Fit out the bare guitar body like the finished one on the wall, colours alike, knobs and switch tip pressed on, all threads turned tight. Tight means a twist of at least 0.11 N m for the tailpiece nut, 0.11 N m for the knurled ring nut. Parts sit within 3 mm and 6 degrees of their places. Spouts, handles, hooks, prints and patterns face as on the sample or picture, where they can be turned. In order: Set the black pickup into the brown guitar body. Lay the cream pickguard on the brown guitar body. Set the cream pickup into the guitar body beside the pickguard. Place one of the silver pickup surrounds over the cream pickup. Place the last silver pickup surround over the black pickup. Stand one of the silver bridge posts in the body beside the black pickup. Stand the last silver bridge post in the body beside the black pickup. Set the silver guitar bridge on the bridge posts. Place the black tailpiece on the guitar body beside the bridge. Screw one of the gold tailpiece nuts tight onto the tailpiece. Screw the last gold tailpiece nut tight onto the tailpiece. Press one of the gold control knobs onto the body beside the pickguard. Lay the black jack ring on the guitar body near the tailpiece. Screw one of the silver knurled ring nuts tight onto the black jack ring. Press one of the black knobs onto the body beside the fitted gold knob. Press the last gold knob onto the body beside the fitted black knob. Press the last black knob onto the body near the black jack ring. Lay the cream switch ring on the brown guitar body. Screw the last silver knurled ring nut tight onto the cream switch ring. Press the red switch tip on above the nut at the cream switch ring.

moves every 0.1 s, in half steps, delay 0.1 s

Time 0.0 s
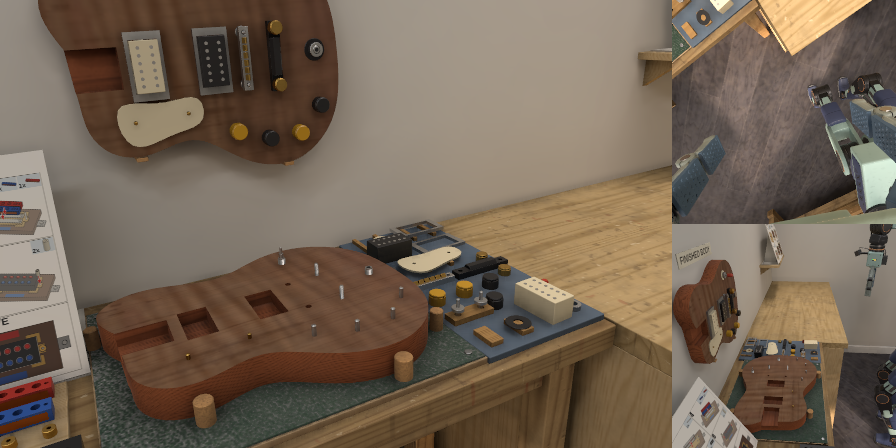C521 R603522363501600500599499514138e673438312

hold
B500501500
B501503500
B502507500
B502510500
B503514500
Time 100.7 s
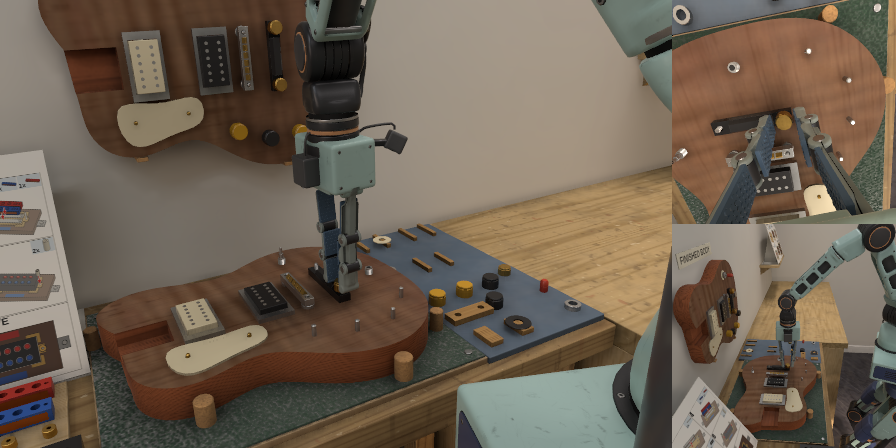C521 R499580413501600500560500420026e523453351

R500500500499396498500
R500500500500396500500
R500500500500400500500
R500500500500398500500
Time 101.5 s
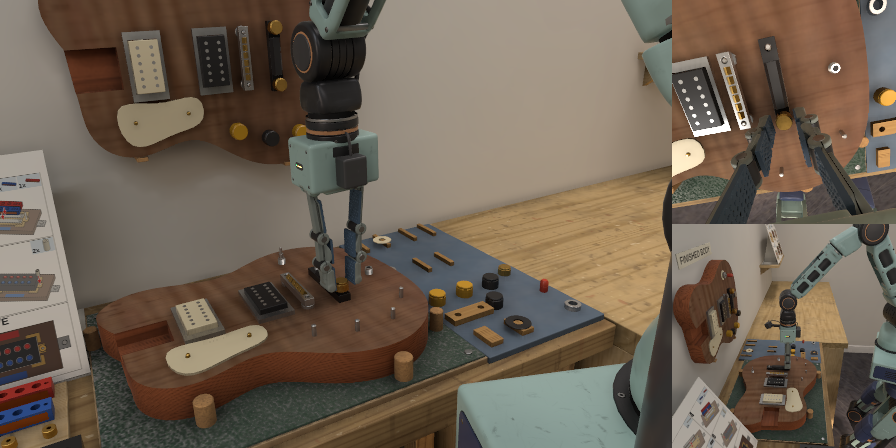C521 R499580413501600501580499559026e533451358

R500500500498400501500
R500500500500400500500
R500500500500398500500
R500500500500396500500e515500512
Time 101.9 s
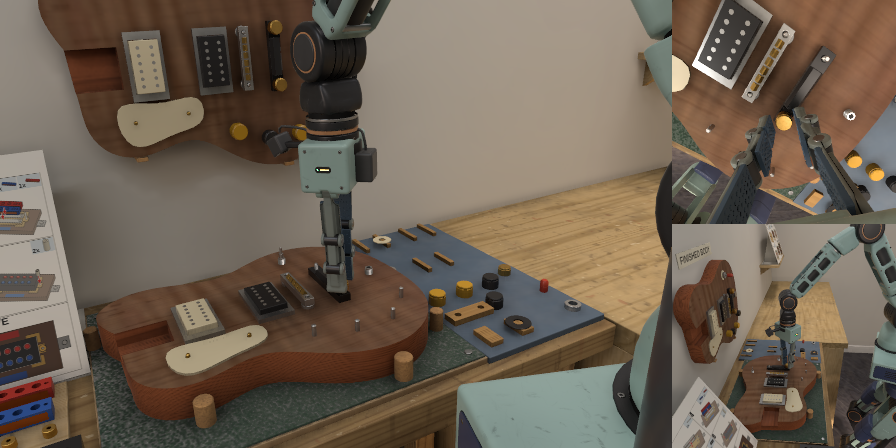C521 R499580413501600500517500599026e538451361

R501500502500396500500
R500500500500396500500
R500500500500400500500
R500500500500398500500
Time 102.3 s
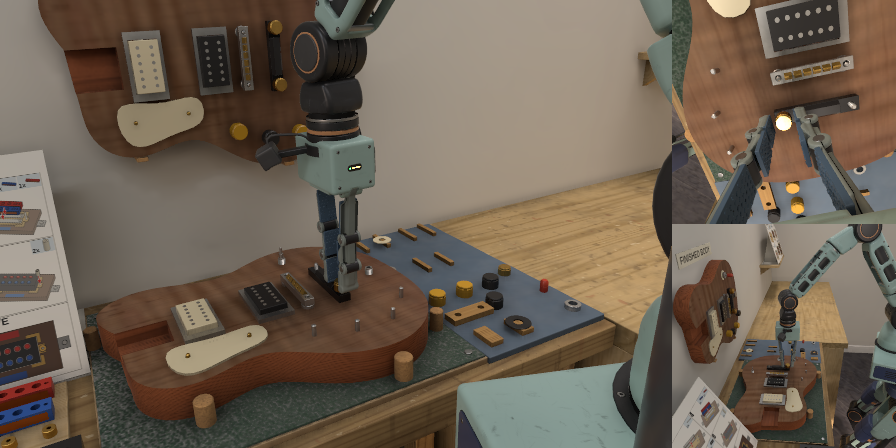C521 R499580413501600500442500581026e542451364

R500502500499398498500
R500502500499400498500
R500500500500404500500
R500498500500440500500
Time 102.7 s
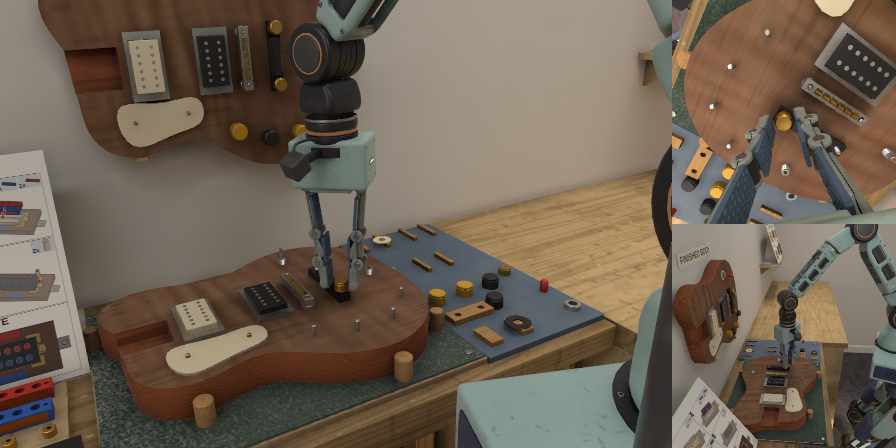C521 R499580414501600500402501518026e547452368

R500500500500480500500
hold
R502500499500500500484
hold
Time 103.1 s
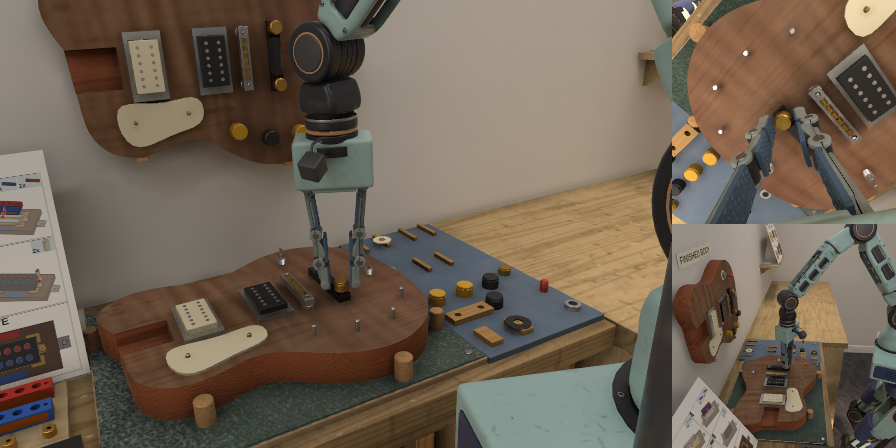C521 R499580413501600500400501501026e549453369

R500500500
hold
hold
hold
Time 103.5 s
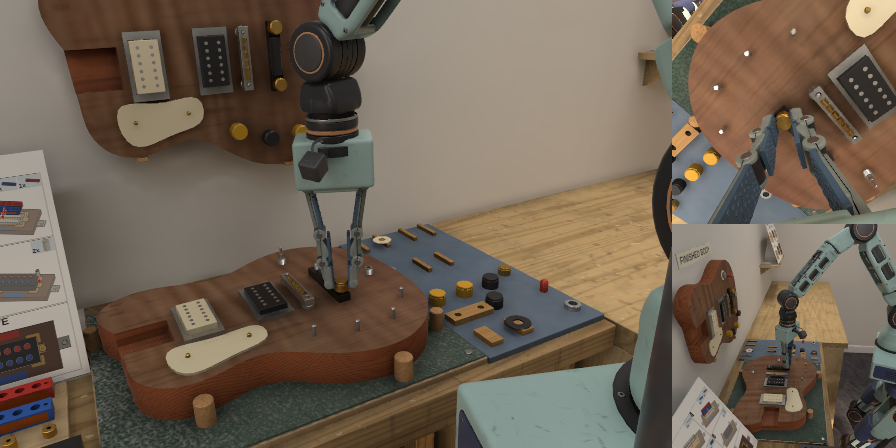C521 R499580413501600500400501500018e549453369

R500500500500508500500
R500500500500544500500
R500502500500582500500
R500502500500600500500
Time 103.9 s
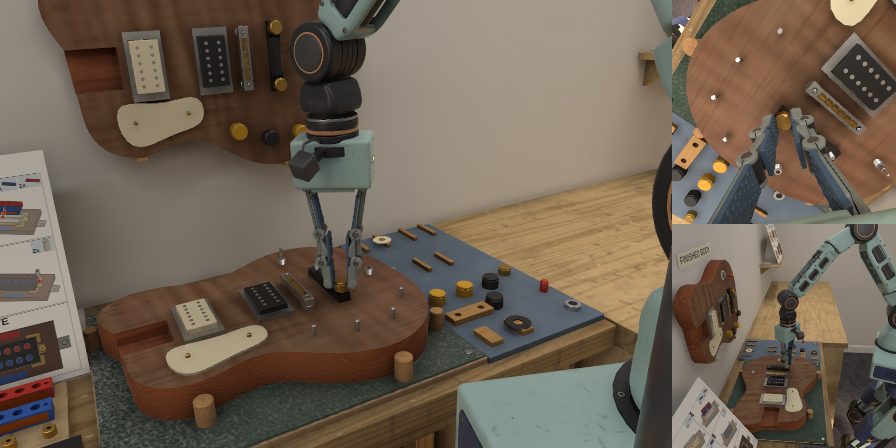C521 R499580413501600500403501523018e548452369

R500502500501602502500
R500502500501600502500
R500500500500602500500
R500500500500602500500
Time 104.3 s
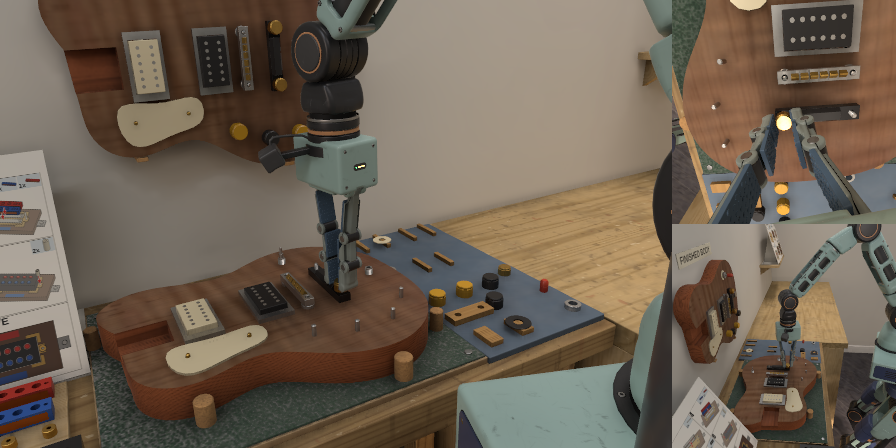C521 R499580413500600500446500584018e544451365

R500502500500602500500
R500502500500602500500e472500483
R500502500500602500500
R500502500500602500500
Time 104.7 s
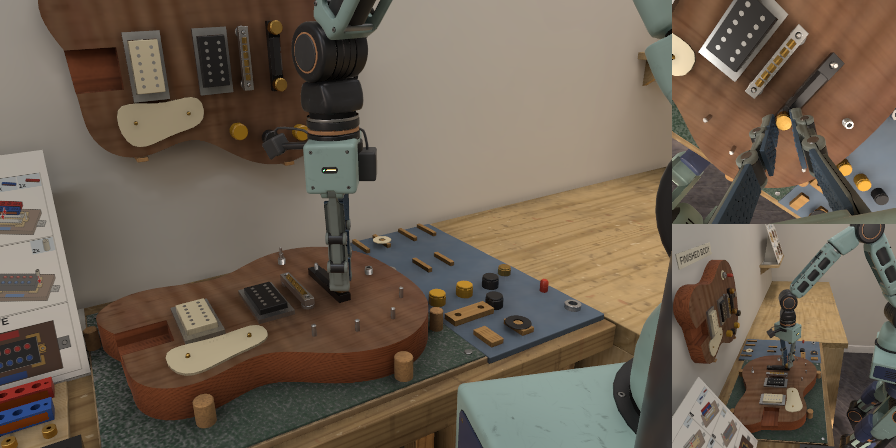C521 R499580413501600500521500598018e539451362

R500500500500604500500
R500500500500602500500
R500502500500602500500
R500500500500602500500
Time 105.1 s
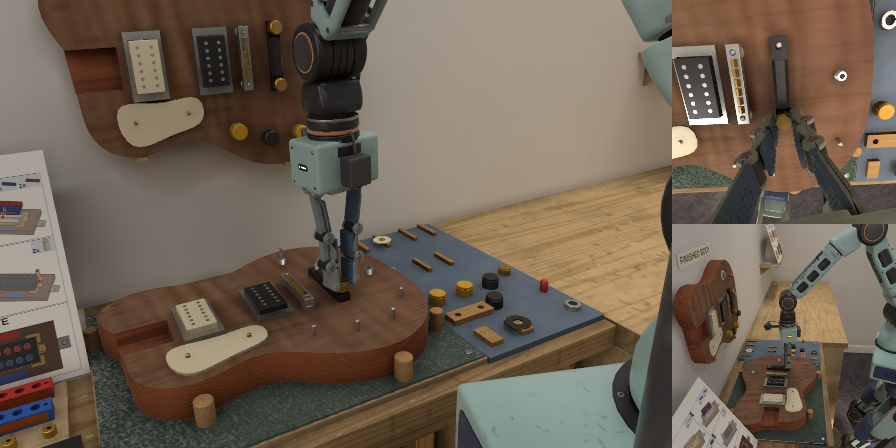C521 R499580413501600500584499554018e534451358

R500500500500602500500
R500502500500602500500
R500502500500602500500
R500502500500602500500
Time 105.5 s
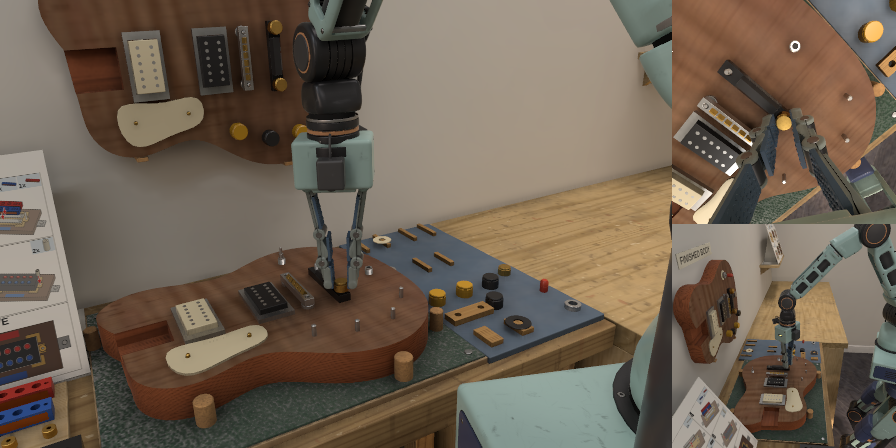C521 R499580413501600500598499481018e529451355

R500502500500604500500
R500502500502602499500
R500502500502602499500e468508478
R500502500500604500500
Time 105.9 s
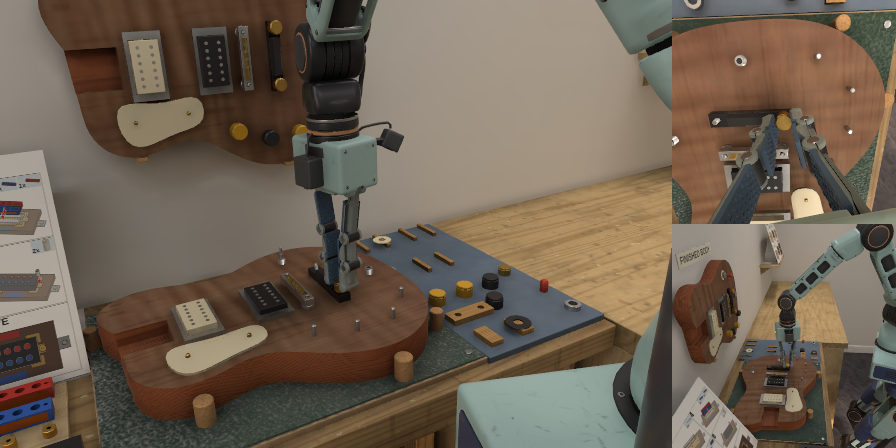C521 R499580413501600500556499417018e524452352

R500502500500602500500
R500502500502604499500
R500502500502602499500
R500502500502602499500
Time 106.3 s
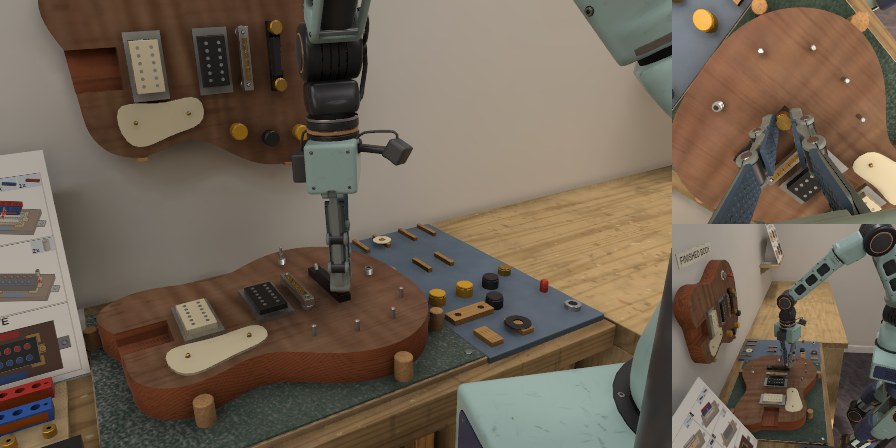C521 R499580413501600500481500402018e518454348

R500500500500594500500
R500500500500560500500
hold
hold
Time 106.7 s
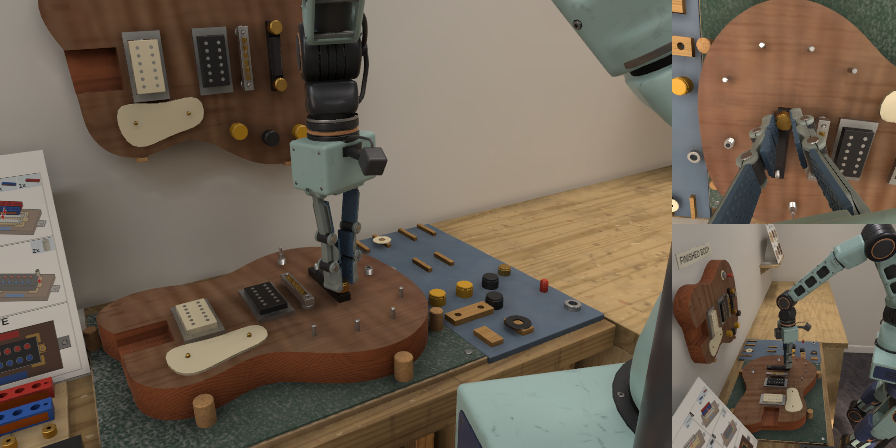C521 R499580413501600500432500426018e513457345

R500500500502500499500
hold
hold
R500500500500500500510
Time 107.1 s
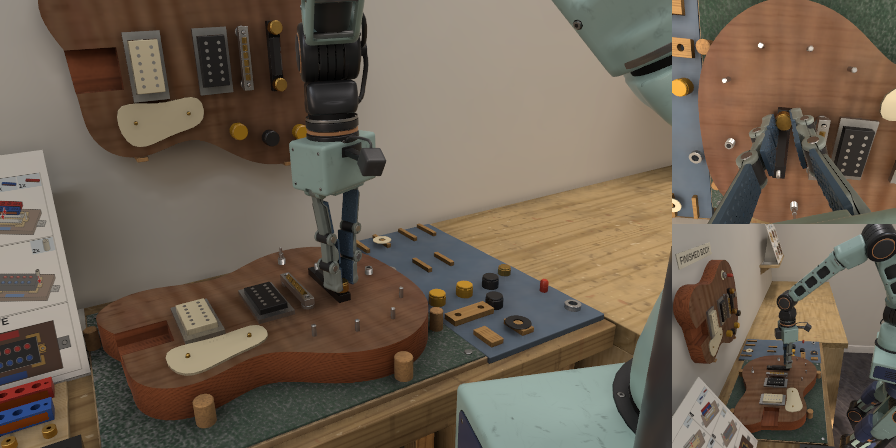C521 R499580413501600500432501426018e513457345

R500500500500500500508
hold
hold
R500500500500492500500
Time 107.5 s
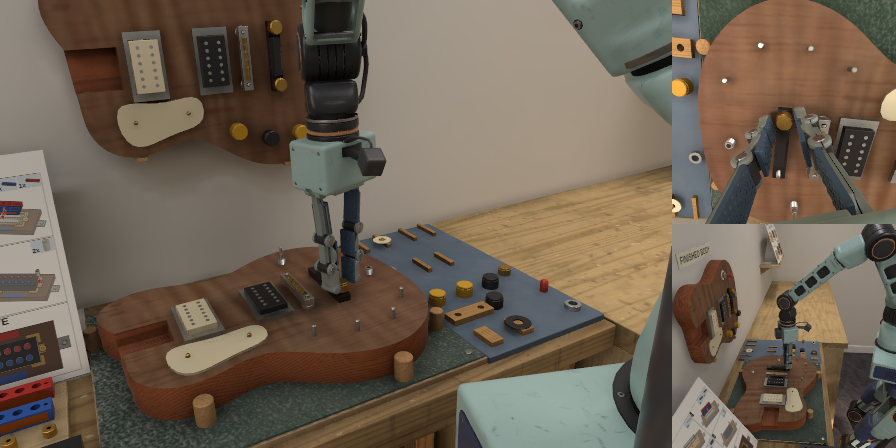C521 R499580413501600500432501427026e513457345

R500500500500456500500
R500500500500418500500
R501500502500402500500
R500500500500398500500
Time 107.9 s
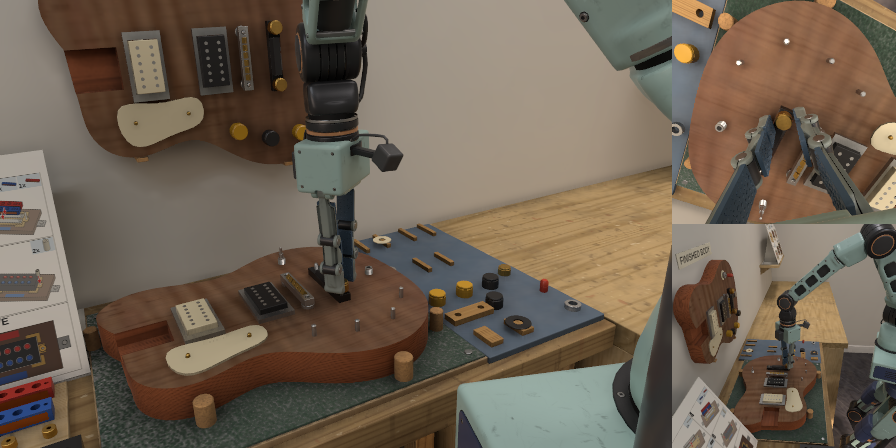C521 R499580413501600500468500405026e516455346

R500500500500398500500
R500500500499398498500
R500500500500398500500
R500500500500398500500
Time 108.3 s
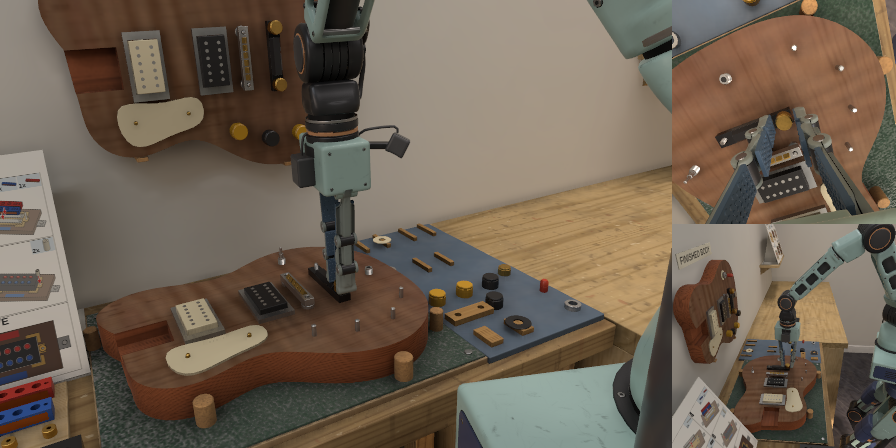C521 R499580413501600500543500410026e522453350

R502500499500396500500
R500500500499396498500e519496514
R500500500499398498500
R500500500498400501500
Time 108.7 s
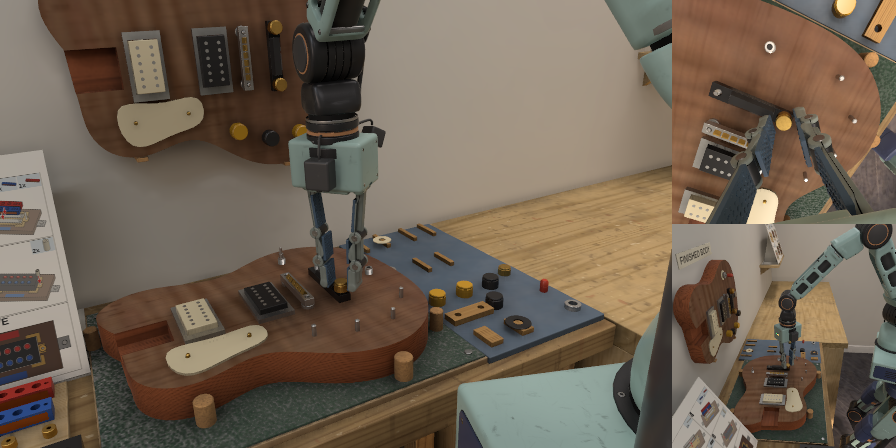C521 R499580413501600501594499467026e527452354

R501500502498398501500
R501500502500398500500
R498500501500398500500
R500500500500396500500
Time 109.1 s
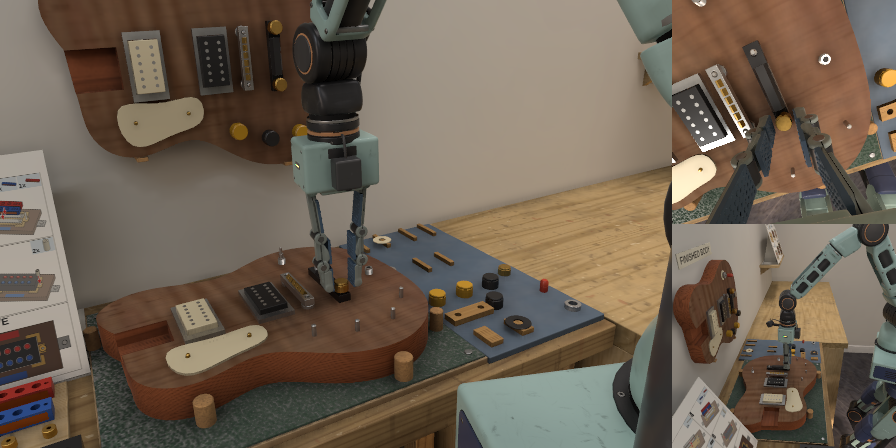C521 R499581413501600500591499543026e532451357

R500500500500398500500
R499500498499400498500
R500500500499400498500
R500500500500398500500e516500509
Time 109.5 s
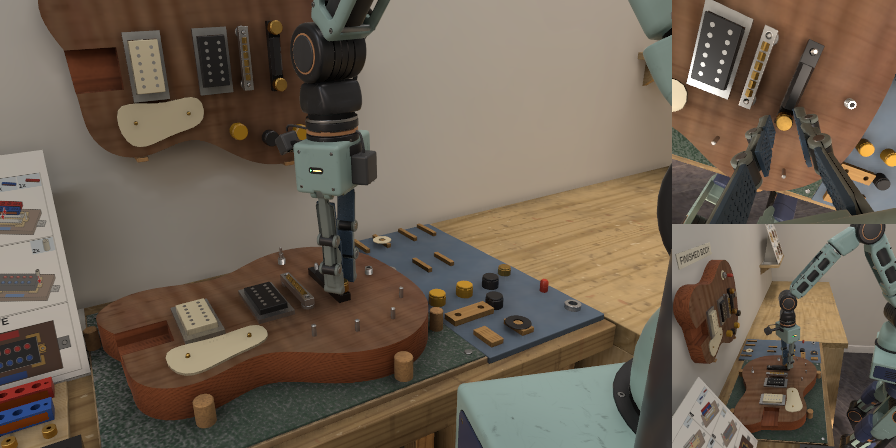C521 R499581413501600500535500594026e537451361

R500500500500398500500
R500500500500398500500
R500500500500400500500
R502500499500398500500
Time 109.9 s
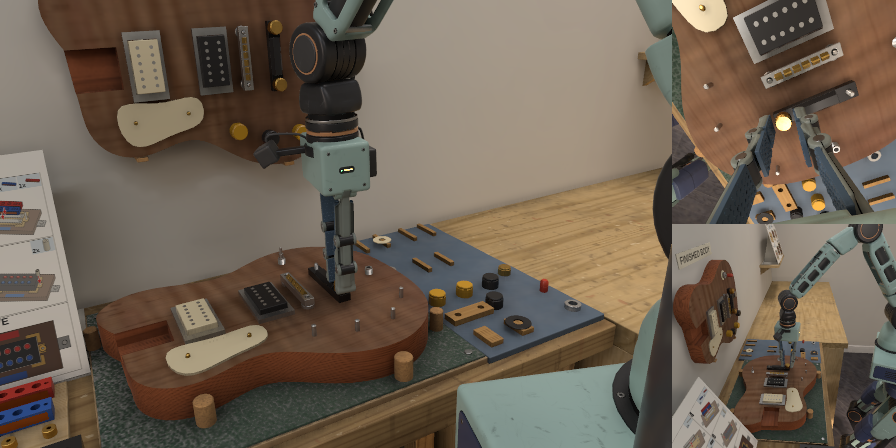C521 R499581413501600500459500591026e541451363

R500500500500398500500
R500500500500396500500
R500500500499398498500
R500500500499406498500
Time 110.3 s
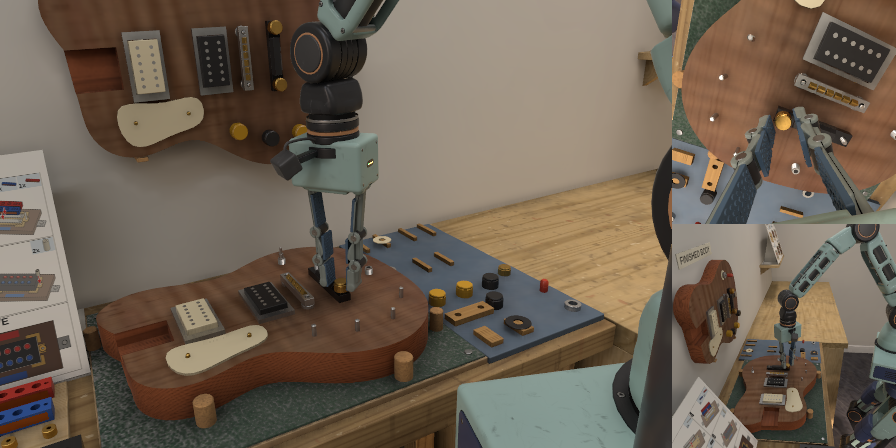C521 R499580413501600501407501536026e546452367

R500500500500442500500
R500500500500480500500
hold
R500500500500500500484
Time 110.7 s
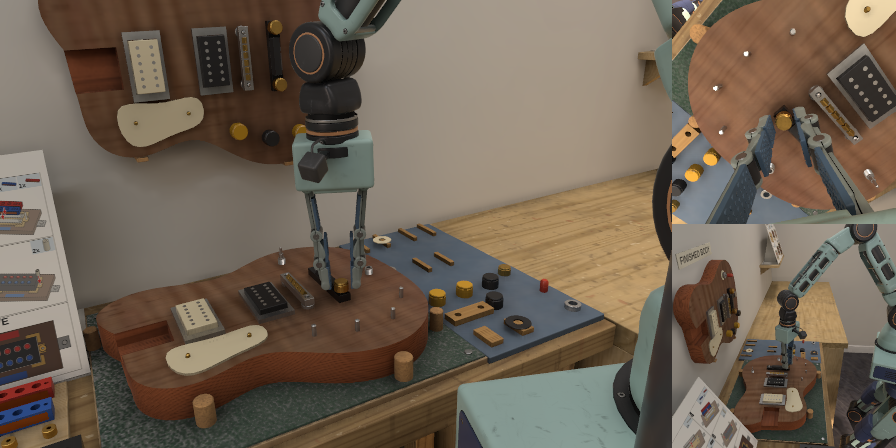C521 R499580413501600500400501501026e549453369

hold
hold
hold
hold
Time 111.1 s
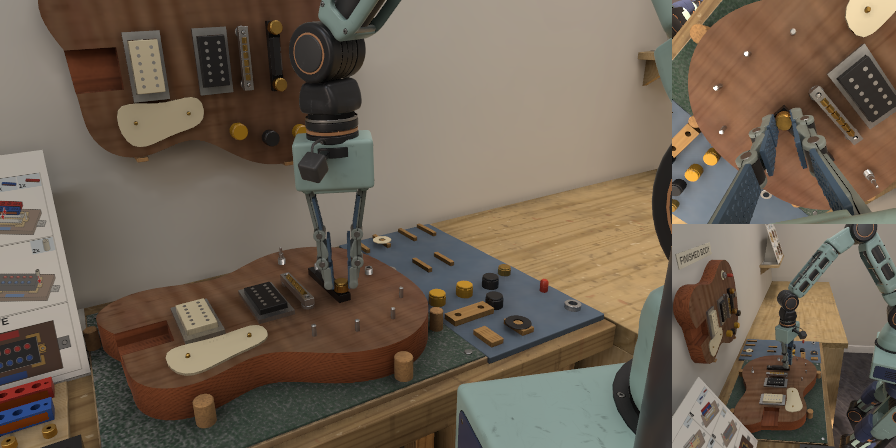C521 R499580413501600500400501501018e549453369

hold
R500500500500508500500
R500500500500544500500
R500502500500582500500
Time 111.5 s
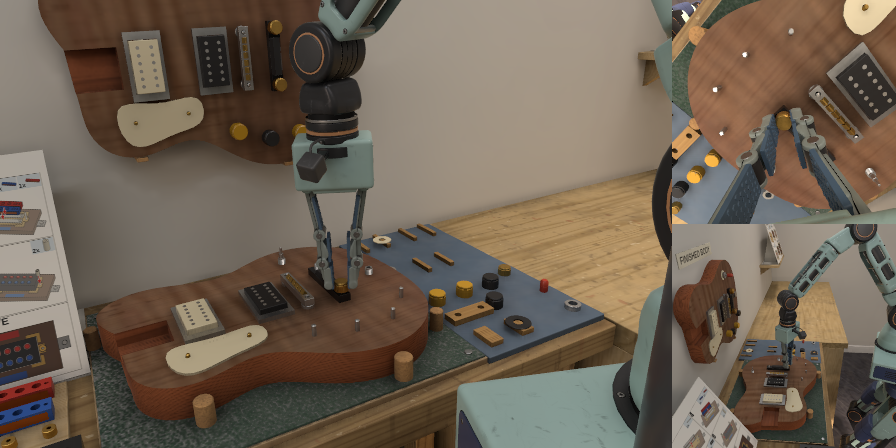C521 R499580413501600500400501507018e549453369

R500502500501598502500
R500502500501600502500
R500502500500604500500
R500502500500604500500
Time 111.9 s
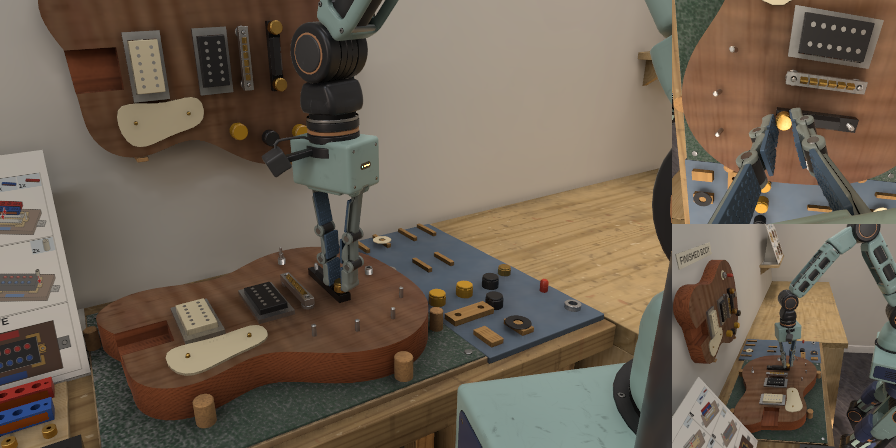C521 R499580413501600500431500572018e545452366

R500502500500602500500
R500502500500604500500e472498480
R500502500500602500500
R500502500500602500500
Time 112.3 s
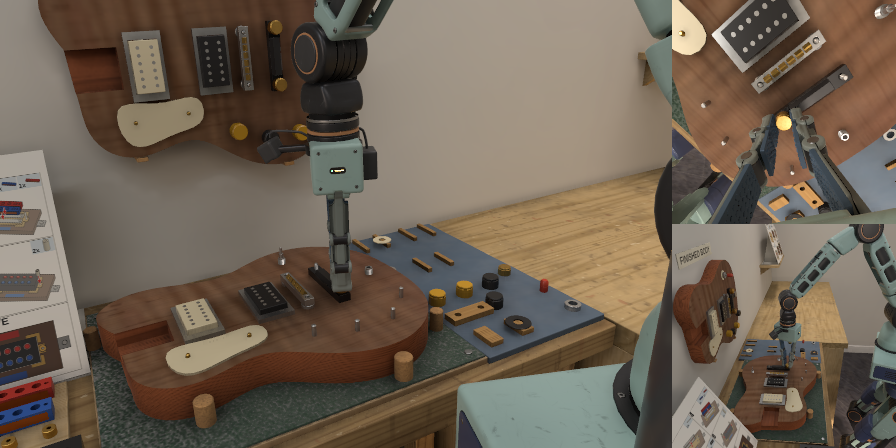C521 R499580413501600500502500600018e540451362

R500502500500602500500
R500502500500604500500
R500502500500602500500
R500502500500602500500
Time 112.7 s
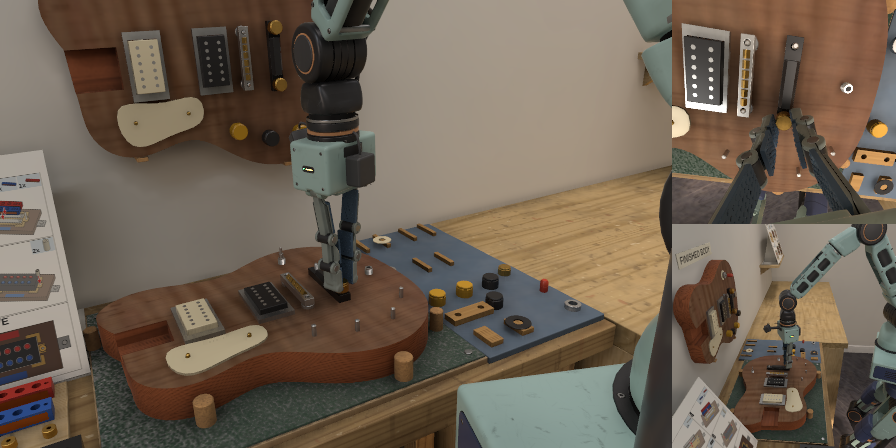C521 R499580413501600500572499570018e535451359

R500502500500602500500
R500502500500604500500
R500502500500602500500
R500502500500604500500
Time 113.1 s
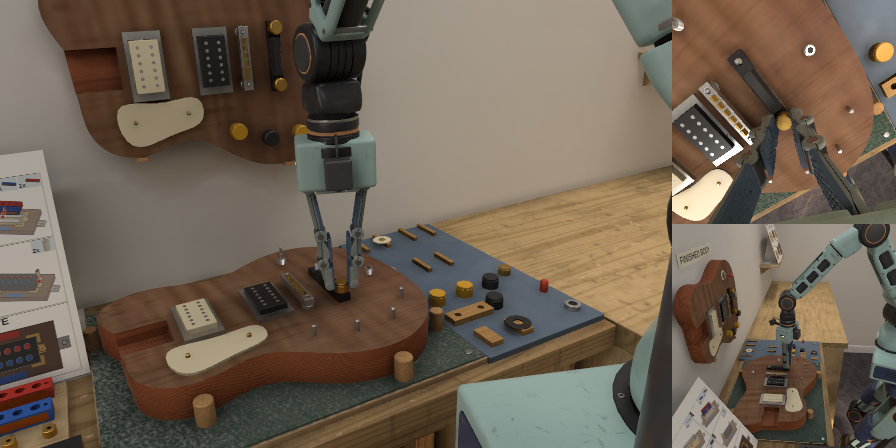C521 R499580413501600500600499500018e530451356

R500502500502604499500
R500502500502602499500
R500502500500600500500
R500502500500602500500e469508480
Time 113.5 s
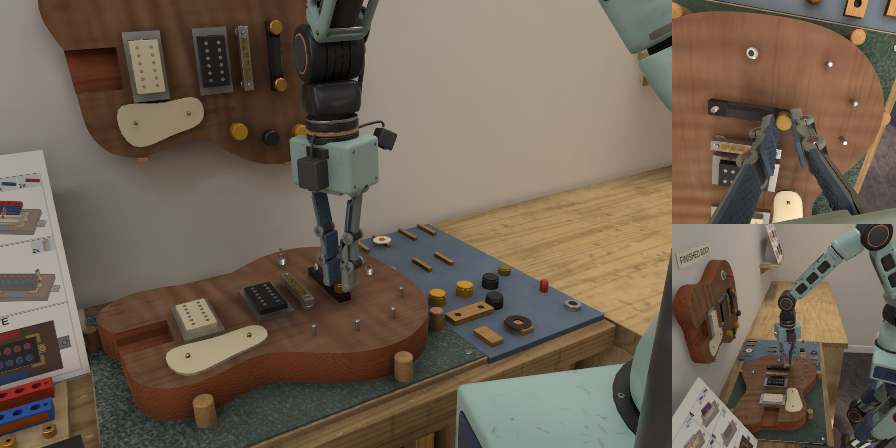C521 R499580413501600500571499429018e525452353

R500502500500602500500
R500502500502604499500
R500502500502602499500
R500502500500602500500
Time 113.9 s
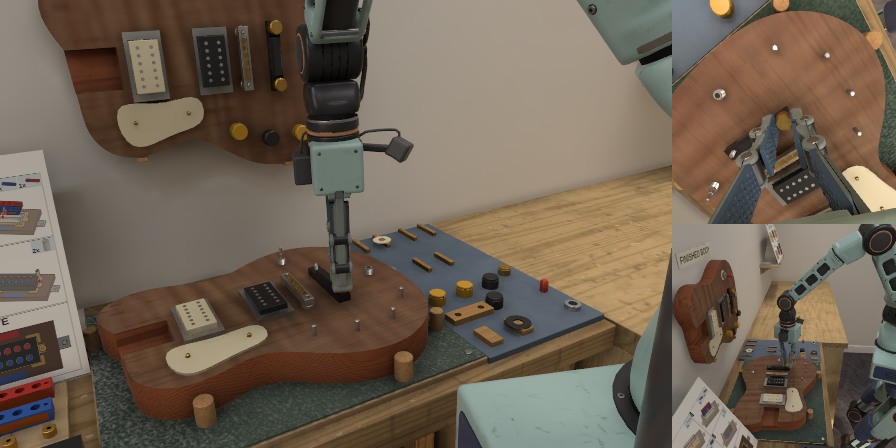C521 R499580413501600500500500400018e519454349

R500502500500600500500
R500502500502596499500
R500500500502558499500
R500500500502522499500
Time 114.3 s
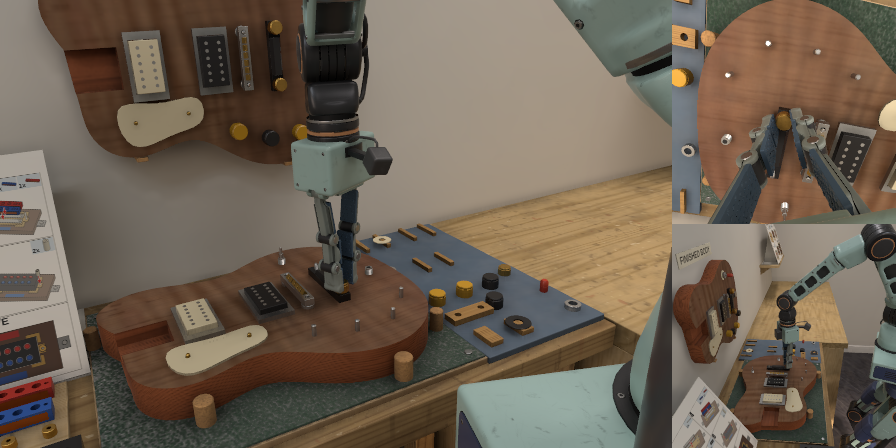C521 R499580413501600500435500424018e514457345

hold
hold
R500500500500498500510
R500500500500498500508
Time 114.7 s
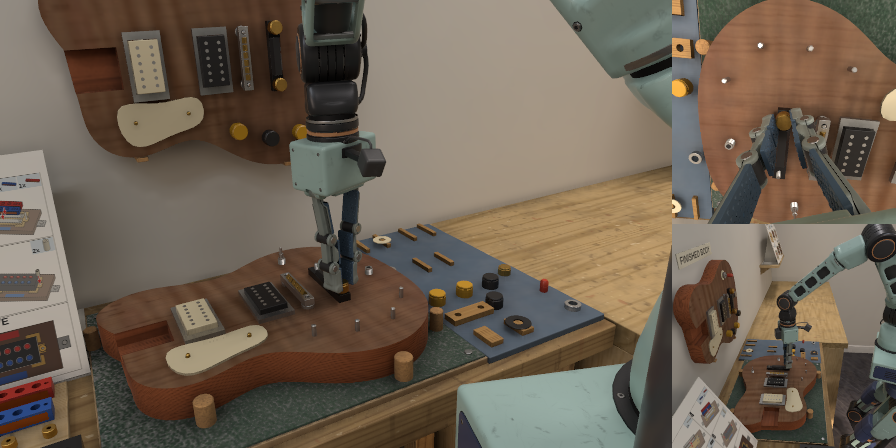C521 R499580413501600500432501427018e513457345

hold
hold
R500500500500494500500
R500500500500458500500
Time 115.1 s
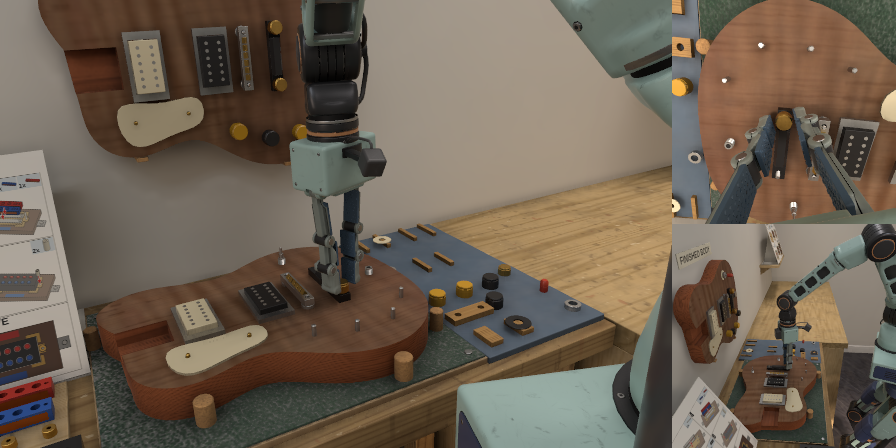C521 R499580413501600500433501426026e513457345

R500500500500418500500
R501500502500400500500
R500500500500400500500
R500500500500400500500
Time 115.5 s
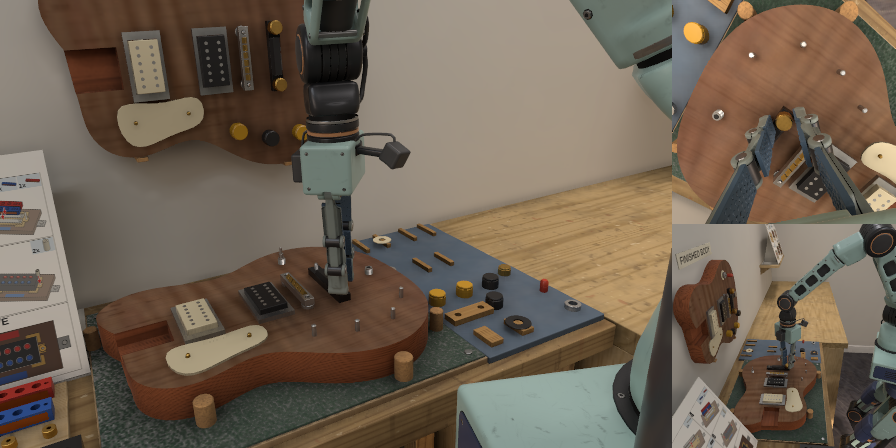C521 R499581413501600500487500401026e517455347

R500500500499398498500
R500500500500398500500
R500500500500396500500
R502500499500398500500
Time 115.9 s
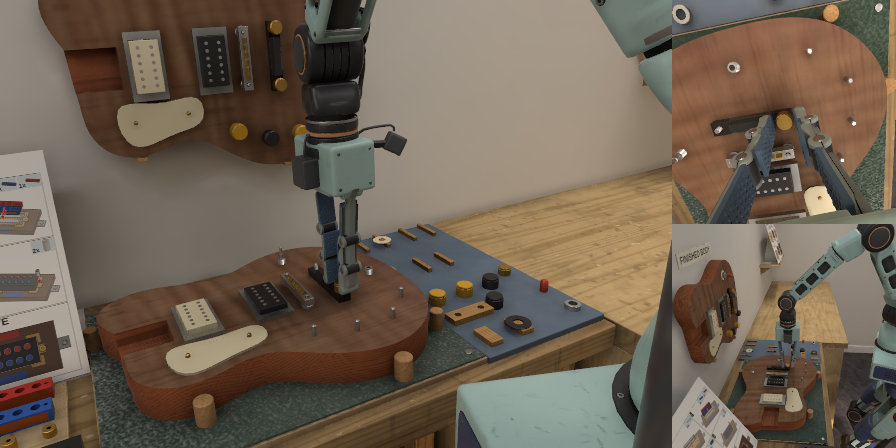C521 R499581413501600501561500420026e523453351

R500500500499400498500
R500500500499398498500e516498513
R500500500498398501500
R500500500498398501500
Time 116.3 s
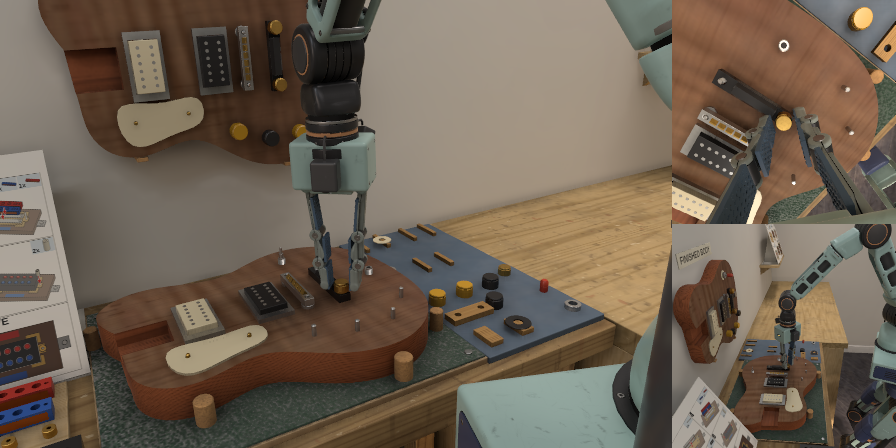C521 R499581413501600500599499485026e528452354

R501500502500398500500
R498500501500398500500
R500500500500396500500
R500500500500398500500
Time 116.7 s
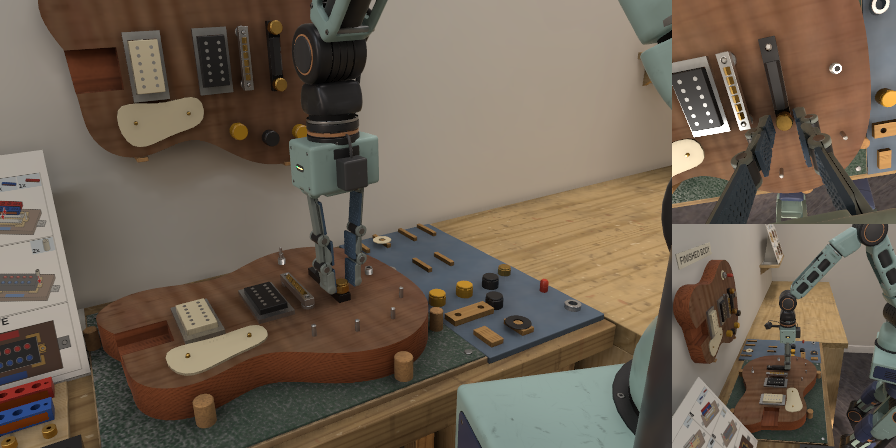C521 R499581413501600500581499559026e533451358

R500500500499396498500
R500500500499396498500
R500500500500396500500
R500500500500396500500
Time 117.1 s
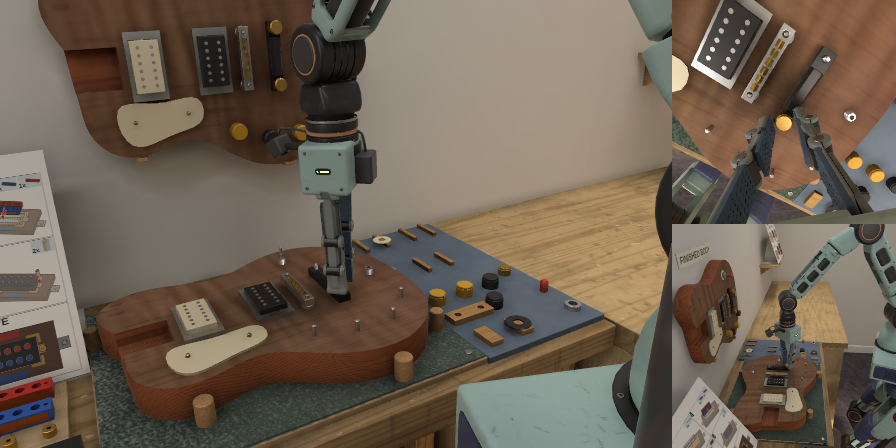C521 R499581413501600500516500599026e538451362

R500500500500398500500
R500500500500400500500e515500512
R500500500500398500500
R500500500500398500500
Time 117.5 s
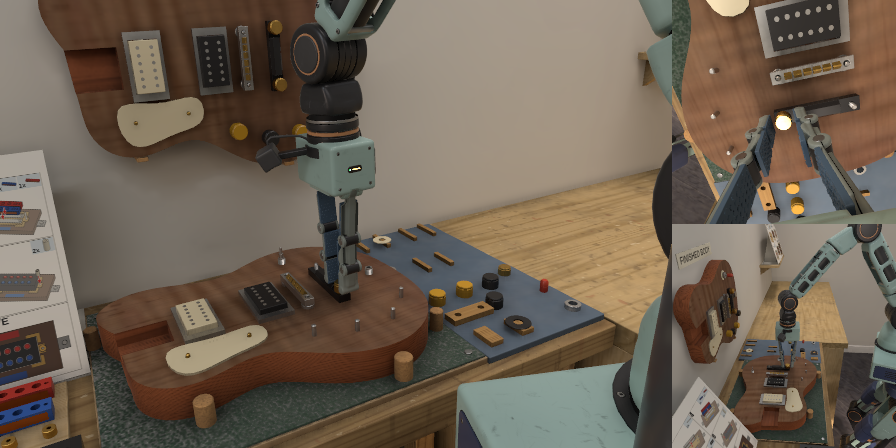C521 R499581413501600500442500581026e542451364

R500500500500398500500
R502500499499398498500
R502500499499406498500
R500500500500442500500
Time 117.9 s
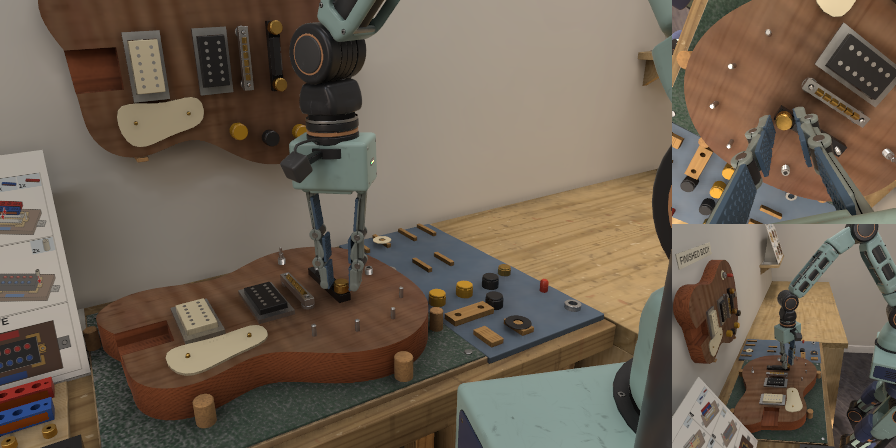C521 R500581413501600500402501518026e547452368

R500500500500478500500
hold
R498500501500502500484
hold
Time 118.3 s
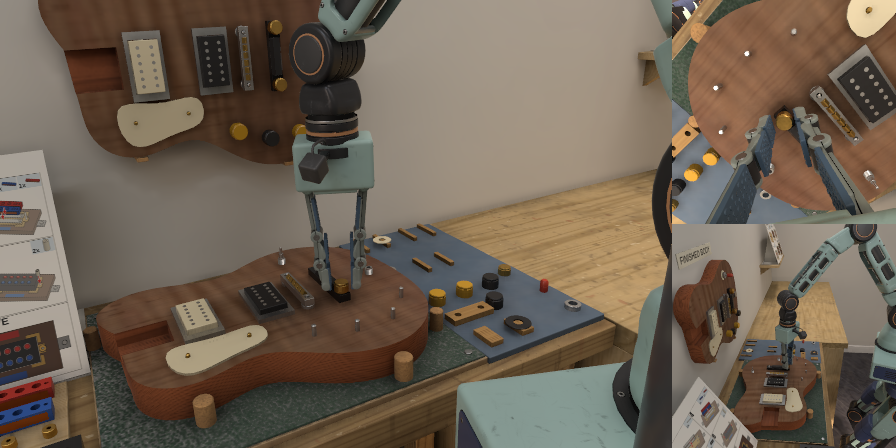C521 R500581413501600500400501500026e549453369

R500500500
hold
hold
hold
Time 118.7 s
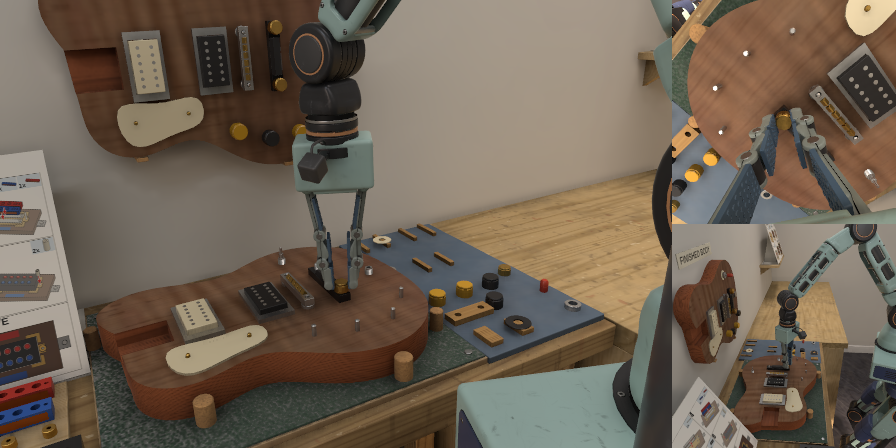C521 R499581413501600500400501501018e549453369

R500500500498506501500
R500502500498542501500
R500502500501582502500
R500502500502598499500
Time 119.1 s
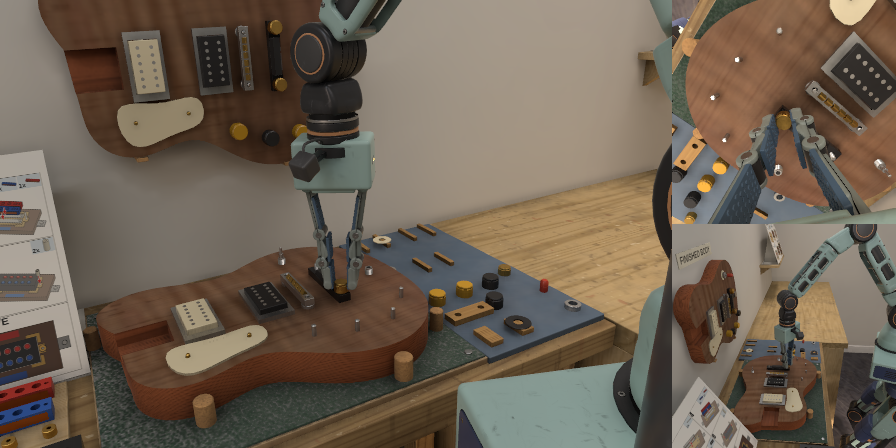C521 R500581413501600500403501522018e548453369

R500502500500604500500
R500502500500604500500
R500502500500602500500
R500502500502602499500
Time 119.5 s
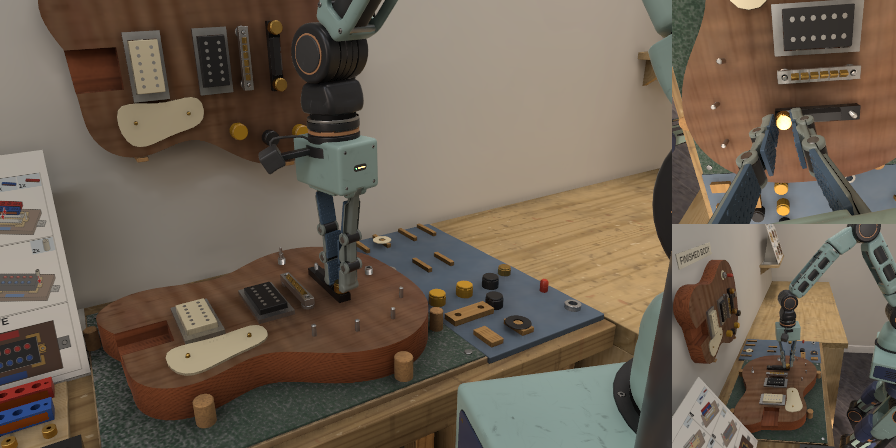C521 R500581413501600500446500584018e543452366

R500502500502604499500
R500502500500602500500
R500502500500600500500
R500502500500602500500
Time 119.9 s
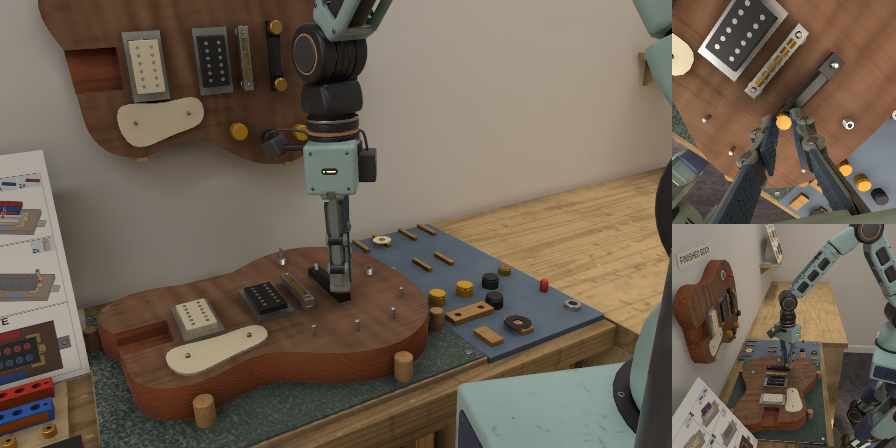C521 R500581413501600500521500598018e539451362

R500502500500602500500e472500480
R500502500500604500500
R500502500500604500500
R500502500500602500500
